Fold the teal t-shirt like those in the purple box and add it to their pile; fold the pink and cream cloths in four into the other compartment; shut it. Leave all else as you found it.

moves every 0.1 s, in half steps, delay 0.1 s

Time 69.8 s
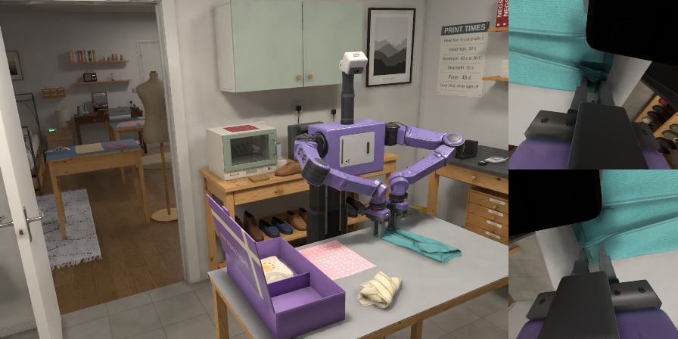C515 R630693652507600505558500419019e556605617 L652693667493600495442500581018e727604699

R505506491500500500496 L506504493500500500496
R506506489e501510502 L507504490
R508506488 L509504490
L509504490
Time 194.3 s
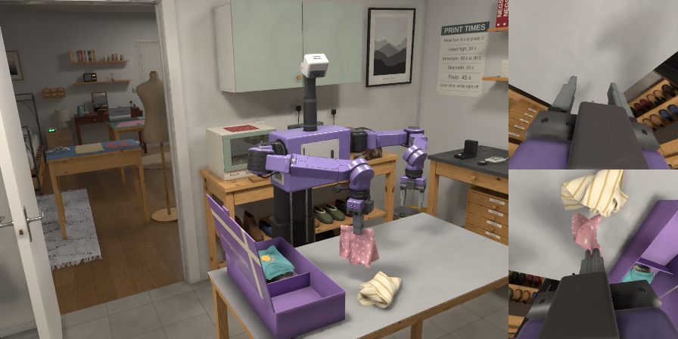C515 R582647560500600500437500422003e502584585 L661656643500600500418500557060e689598722

R438498425498548501500e466502502
R434498431500546500500
R432502436500540500500
R429502439501534497500
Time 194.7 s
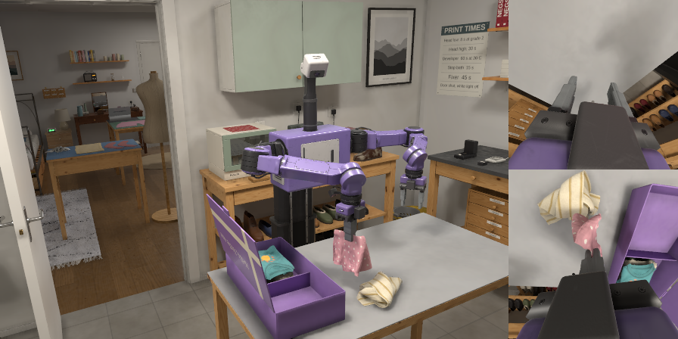C515 R570647548501600500419501442003e496584586 L661656643500600500418500557060e689598722

R427508443503528497500
R424510446502526495500e452514506
R423514451504526494500e452520506
R424518453504524494500
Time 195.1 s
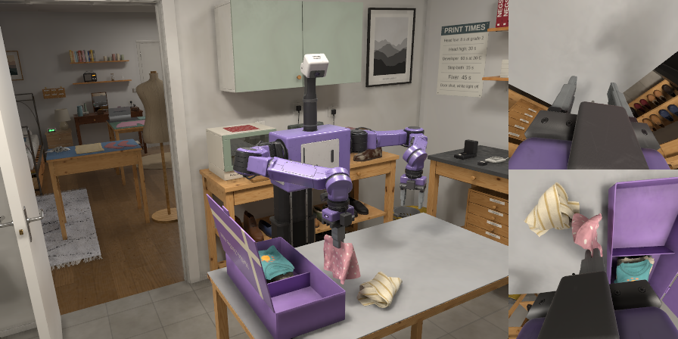C515 R560648540503600501412503453003e489585587 L661656643500600500418500557060e689598722

R427524458504518494500
R430530461504510494500
R433538466504504494500
R438544469503502492500
